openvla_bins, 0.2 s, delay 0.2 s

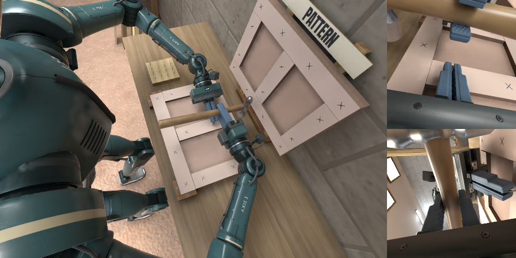R 87 -63 608, -37 -84 38, -5 43 90, 23. L 75 -39 681, 29 96 0, -94 29 -19, 3. Base. Camera 646, 5 -43 -90

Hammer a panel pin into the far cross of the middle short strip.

128 128 128 128 128 128 1 128 129 129 128 127 128 11 128 128 128
